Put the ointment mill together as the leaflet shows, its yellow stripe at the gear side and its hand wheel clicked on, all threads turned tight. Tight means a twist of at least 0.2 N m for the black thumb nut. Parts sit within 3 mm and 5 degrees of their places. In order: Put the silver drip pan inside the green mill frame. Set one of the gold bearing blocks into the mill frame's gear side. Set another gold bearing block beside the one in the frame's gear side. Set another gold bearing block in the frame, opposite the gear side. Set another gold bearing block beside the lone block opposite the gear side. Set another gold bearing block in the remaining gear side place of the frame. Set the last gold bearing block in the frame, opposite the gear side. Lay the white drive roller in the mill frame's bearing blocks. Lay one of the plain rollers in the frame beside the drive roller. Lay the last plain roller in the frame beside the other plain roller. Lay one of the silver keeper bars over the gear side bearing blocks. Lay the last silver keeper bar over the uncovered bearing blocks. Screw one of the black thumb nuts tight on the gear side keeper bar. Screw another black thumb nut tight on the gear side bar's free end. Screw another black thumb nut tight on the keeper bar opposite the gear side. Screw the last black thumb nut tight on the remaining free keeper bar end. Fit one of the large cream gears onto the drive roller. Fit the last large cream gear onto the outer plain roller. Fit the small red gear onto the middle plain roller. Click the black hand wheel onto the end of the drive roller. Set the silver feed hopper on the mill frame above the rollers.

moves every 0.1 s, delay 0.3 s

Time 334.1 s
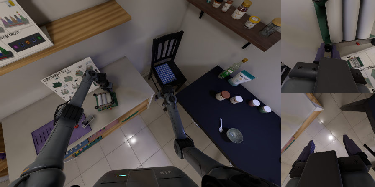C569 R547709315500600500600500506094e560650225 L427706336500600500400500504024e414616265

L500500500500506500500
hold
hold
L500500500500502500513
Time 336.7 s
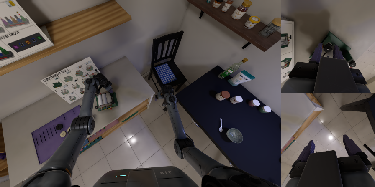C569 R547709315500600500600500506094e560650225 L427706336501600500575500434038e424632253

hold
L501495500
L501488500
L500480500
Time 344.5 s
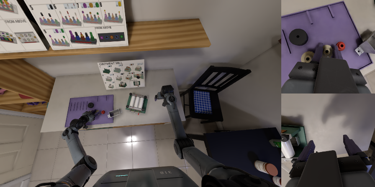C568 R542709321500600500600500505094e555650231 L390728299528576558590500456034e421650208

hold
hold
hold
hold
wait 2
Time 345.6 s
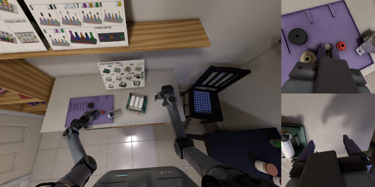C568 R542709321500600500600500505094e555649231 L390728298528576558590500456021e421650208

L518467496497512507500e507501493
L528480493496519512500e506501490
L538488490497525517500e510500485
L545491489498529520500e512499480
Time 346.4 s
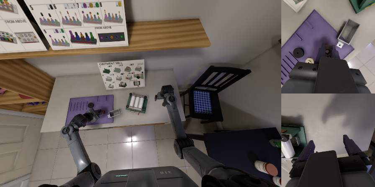C568 R542709321500600500600500505094e555650231 L410709293523588541558521421021e428651199

L546489493511531519500
L547489493513531518500
L549491494515531516500
L549494493517531515500e454484497
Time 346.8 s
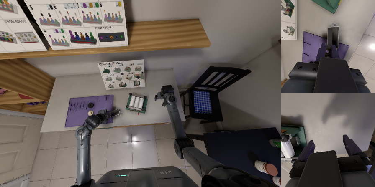C568 R542709321500600500600500505094e555649231 L431704289513591540506540408021e427647184

L549496493519531513500e470490503
L550498493520532511500e483495505
L550498494521531509500
L551498494522531506500
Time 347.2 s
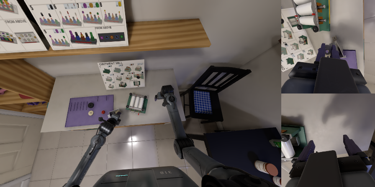C568 R542709321500600500600500505094e555649231 L452701286514583555455554429021e406640176

L552498493522531503500
L549498493521529501500
L539504493516523499500
L527511495511516498500
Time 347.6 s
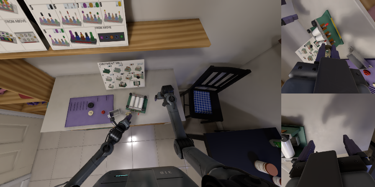C568 R542709321500600500600500505094e555649231 L475700283535565567425563478021e400638179

L513516498506509499500
L504517500
L500511500
L500504500
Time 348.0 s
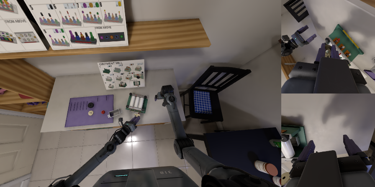C568 R542709321500600500600500505094e555650231 L490702280556550566425564515021e399640185

hold
hold
L500507501
L500516501
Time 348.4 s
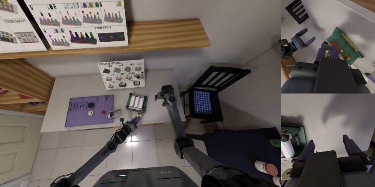C568 R542709321500600500600500505094e555650231 L490707280557549566425564517021e400641187

L500523501
L500526501
L501521500
L500513500e508503501
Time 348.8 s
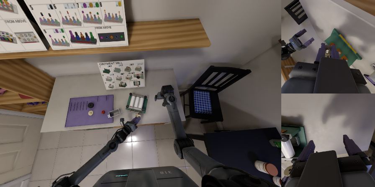C568 R542709321500600500600500505094e555649231 L490711281557549566425564517021e401642188

L500506502
L501502505
L501501509
L502500511
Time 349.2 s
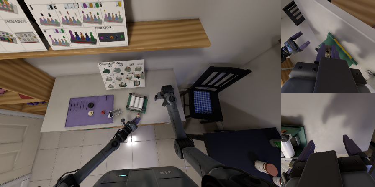C568 R542709321500600500600500505094e555650231 L490719281557549566425564516021e405644190

L503500512
L502500511
L501500506
hold
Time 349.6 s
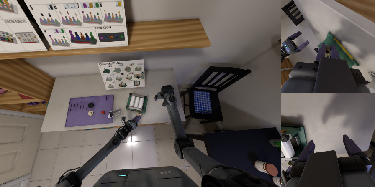C568 R542709321500600500600500505094e555650231 L491719285557549566425564516021e406645192

hold
hold
hold
hold
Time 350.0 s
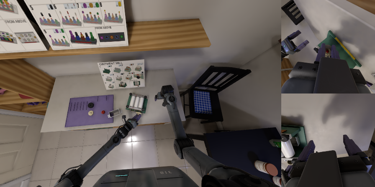C568 R542709321500600500600500505094e555650231 L492719287557549566425564517021e407646194

hold
L499501499
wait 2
L500501504
L501501508
L502501511
L502501511500500500510
L501501507500500500509
hold
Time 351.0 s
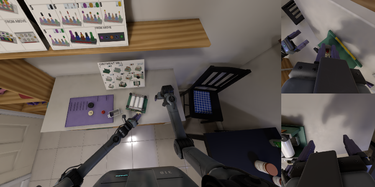C568 R542709321500600500600500505094e555649231 L492719288557549566425564517021e408646195

hold
hold
hold
hold
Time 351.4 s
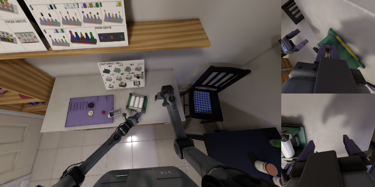C568 R542709321500600500600500505094e555650231 L492719291557549566425564517021e409646197

hold
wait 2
L500499500
hold
L500500500
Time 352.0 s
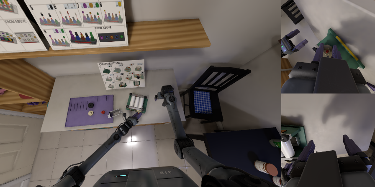C568 R542709321500600500600500505094e555649231 L492720291557549566425564517030e409647197

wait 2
L496496494
L492491489
L491481488
L493470492
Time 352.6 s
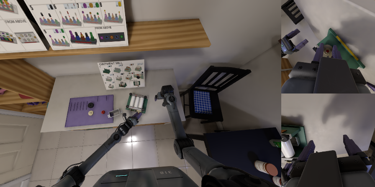C568 R542709321500600500600500505094e555650231 L492719291557549566425564517030e409647197

L493465497499498500500
L489468500497495501505
L475480503492488502500e494493484
L459493504487480503500e499494480
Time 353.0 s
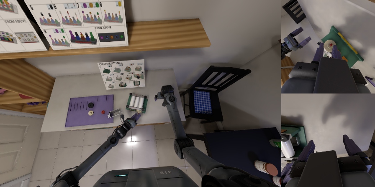C568 R542709321500600500600500505094e555649231 L489711287557549566425564517030e402643192

L446501504483474502500e500495481
L437503505481470501500e501496485
L434503504479468499500e502497490
L435503503479467497500e503499494
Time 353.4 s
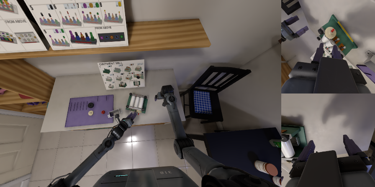C568 R542709321500600500600500505094e555650231 L478702288543559569422562495035e399640185

L436503503480468494500e508502496
L437504503481468492500e521508496
L437506503482468490500e541517502
L439508502483468488500e559524516
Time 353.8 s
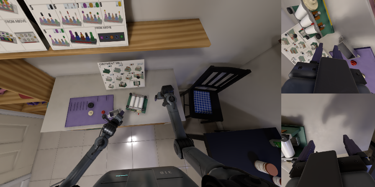C568 R542709321500600500600500505094e555650231 L450703290513579560438554443035e399638180

L440510501485469486500
L443512501487470485500
L445512502489470483500
L447511504491470482500e524506579
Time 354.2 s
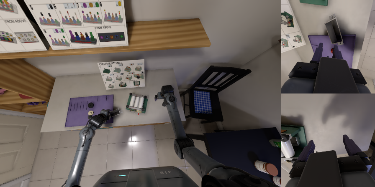C568 R542709321500600500600500505094e555649231 L423705291502592540481539410035e415645182

L447511505493470481500e503498578
L446511507495470480500e489491572
L451509508498472482500e482488556
L459508508500476484500e474489535
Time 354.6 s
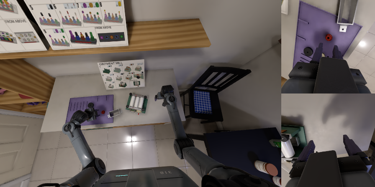C568 R542709321500600500600500505094e555650231 L398710291510596526532522408035e434651209

L471509505500484490500
L483510503500492496500
L494509502500497499500
hold
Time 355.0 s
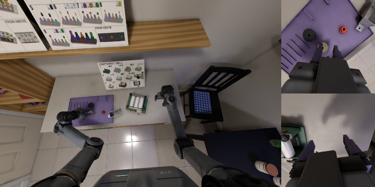C568 R542709321500600500600500505094e555650231 L377715294526592530570503429035e427647233

hold
hold
L502507503
L503515505
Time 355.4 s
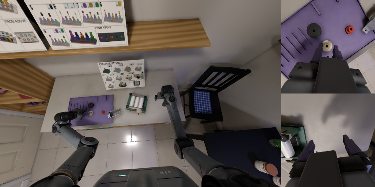C568 R542709321500600500600500505094e555649231 L373718295528591532576499434035e421647233

L503519505
L502519504
L501517502
L500513500
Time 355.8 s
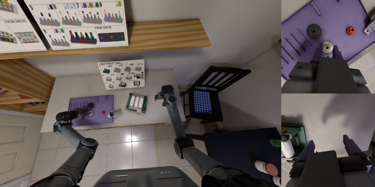C568 R542709321500600500600500505094e555650231 L373722296528591532575500434035e420647231

L500507500
hold
hold
L500500500500500500465
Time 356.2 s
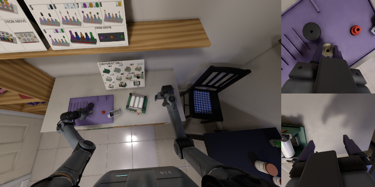C568 R542709321500600500600500505094e555650231 L374729297528591532575500434035e417647228

hold
hold
hold
hold
hold
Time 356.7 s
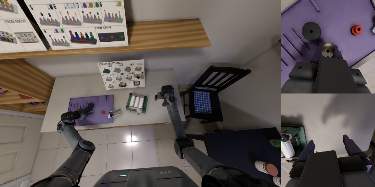C568 R542709321500600500600500505094e555650231 L374729297528591532575500434028e417647228

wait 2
L500491500
L501481500
L506474500500503503500
L514471498500508507500
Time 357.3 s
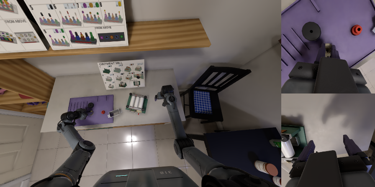C568 R542709321500600500600500505094e555650231 L374729297528591532575500434020e417647228

L526477495499517513500
L537485493499524519500
L543488493502527522500
L545488495505529522500e504504430
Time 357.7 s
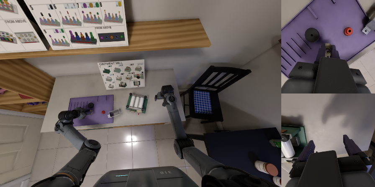C568 R542709321500600500600500505094e555650231 L378717296523593530569506428020e424648229

L545487497507529521500
L547486498509529520500e465487428
L548486498512529519500e448478438
L550486499515529518500e433471456
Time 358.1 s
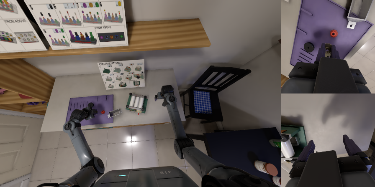C568 R542709321500600500600500505094e555649231 L396712294502596528529526408020e431651206

L551486498517530517500e433470477
L551485497518530516500e449476493
L551486497520530514500e470484498
L552487498522530511500e486491497
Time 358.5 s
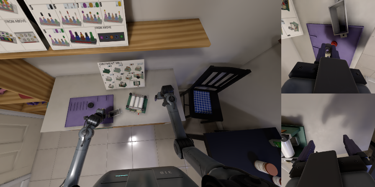C568 R542709321500600500600500505094e555649231 L418705293492588547479545413020e409643181

L553490498523529509500
L555494498524529507500
L555497498524529504500
L553499496523529500500
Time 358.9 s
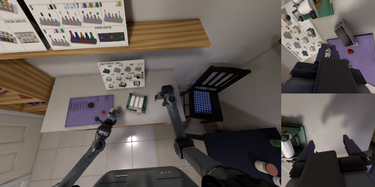C568 R542709321500600500600500505094e555649231 L441699292505568573436559450020e395635178

L543505496519524499500
L529513497512516498500
L516518499506509498500
L506519500
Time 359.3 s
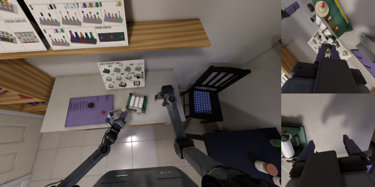C568 R542709321500600500600500505094e555649231 L465698290536540584423564503020e393636182

L501513500
L500506500
hold
hold
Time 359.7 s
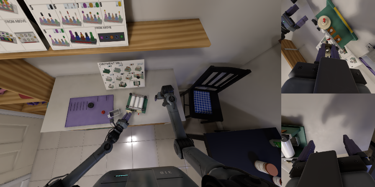C568 R542709321500600500600500505094e555650231 L471705289546532583425564517020e395639187

L500507500
L500515501
L501520501501500500500
L500523502
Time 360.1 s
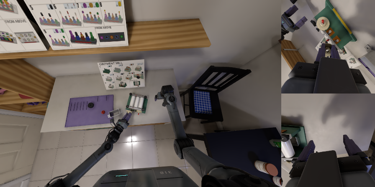C568 R542709321500600500600500505094e555650231 L471706289546533583425564516020e396639187

L500521501
L500514501
L500508502
L500504503
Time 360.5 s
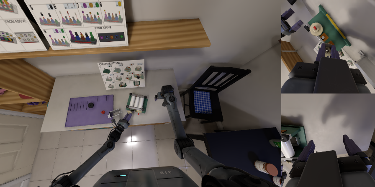C568 R542709321500600500600500505094e555650231 L471716290546532583425564517020e400642189

L501502505
L501500507
L501500505
hold
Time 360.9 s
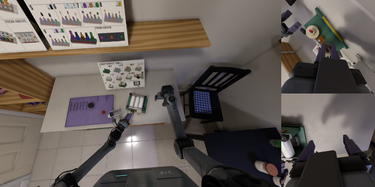C568 R542709321500600500600500505094e555650231 L471719291546532583425564517020e403643191

hold
hold
hold
L501500504
L502500508
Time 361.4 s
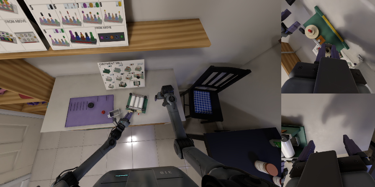C568 R542709321500600500600500505094e555650231 L471719292546532583425564517020e403644192

L502500510
L502500509500499500510
L501500505500499500509
L500500502500500500500
hold
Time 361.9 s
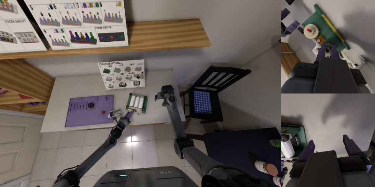C568 R542709321500600500600500505094e555650231 L472719295546532583425564517020e404644194

hold
hold
hold
hold
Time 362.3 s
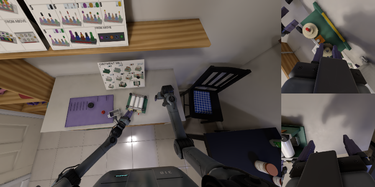C568 R542709321500600500600500505094e555649231 L472719297546532583425564516030e405645195

hold
L497498493
L494494487
L493486486
L495475490
L496465495
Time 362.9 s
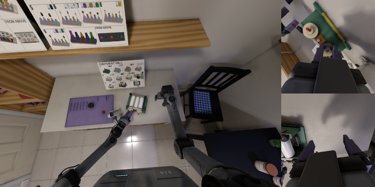C568 R542709321500600500600500505094e555650231 L472718296546532583425564516029e404644194

L495462499498498500500
L488473502492493500500
L479488503485488499505e495493487
L467498503478481497500
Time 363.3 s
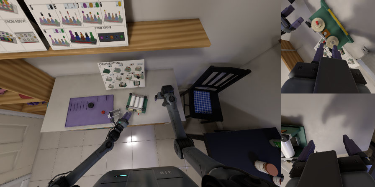C568 R542709321500600500600500505094e555650231 L469708291546532583425564516029e397640188

L458503503472476495500
L454505503470475492500
L455504503471475489500
L460503502474476487500e495499507
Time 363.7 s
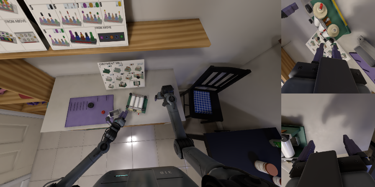C568 R542709321500600500600500505094e555650231 L460701292531550581426566488029e393636183

L464503501477477487500e501503508
L466505501478478485500e507508511
L466507502480479483500
L465510502481478481500
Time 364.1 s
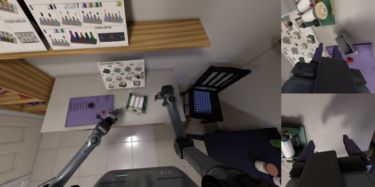C568 R542709321500600500600500505094e555650231 L441703293515578561450559437034e390634184

L464514501481476477500
L464516502482474473500
L464516504484474471500
L465515504487475471500
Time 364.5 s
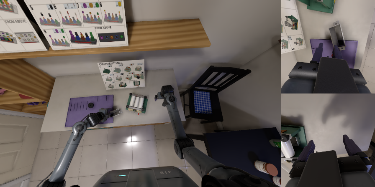C568 R542709321500600500600500505094e555650231 L425706294518589541489543411034e393639191

L470513505491478474500
L476511504495483479500e489494518
L485512503497490488500e490494512
L492512501499495495500
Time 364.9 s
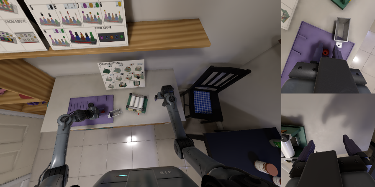C568 R542709321500600500600500505094e555650231 L409712296542585531538515409034e393640203

L499508501
hold
hold
hold
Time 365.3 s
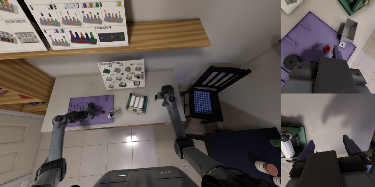C568 R542709321500600500600500505094e555650231 L402717297554577536555500417034e390639209

L503508501
L507515502
L508518503
L505517502
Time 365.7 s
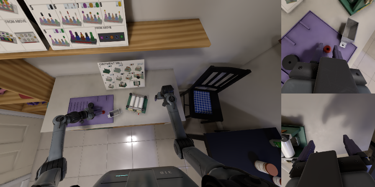C568 R542709321500600500600500505094e555650231 L402718297554576536555500417034e390639209

L502515501
L500513500
L500507500
L500502500
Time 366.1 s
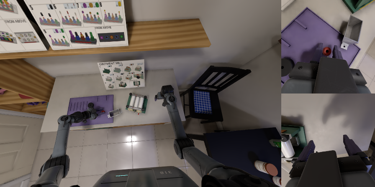C568 R542709321500600500600500505094e555650231 L405725298554576536555500417034e392640213

hold
L500500500500500500466
hold
hold
hold
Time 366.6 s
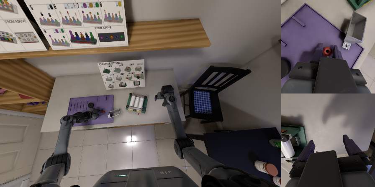C568 R542709321500600500600500505094e555650231 L405729298554577536555500417034e393640214

hold
hold
hold
hold
L500492500
